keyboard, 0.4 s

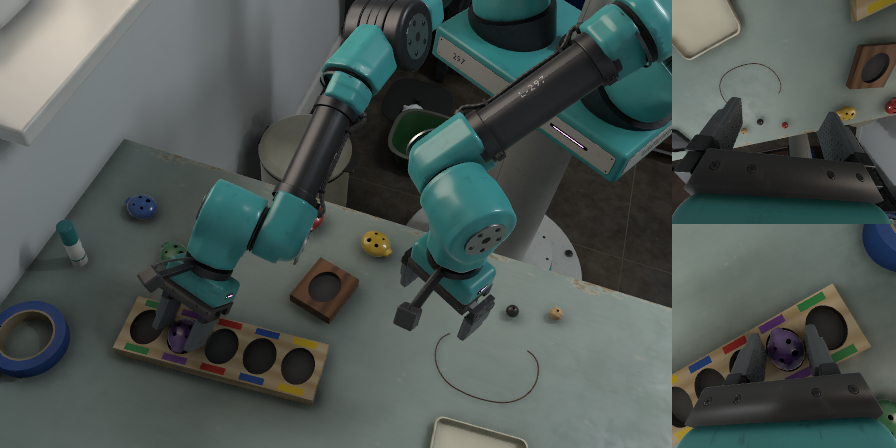R -186 922 480, -39 74 -55, -82 -1 57, 49. L 172 804 471, 0 100 0, -66 0 75, 94. Camera 963, 3 81 59, 100 -4 0

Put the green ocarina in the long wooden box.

R> a1 r25 w6 q2
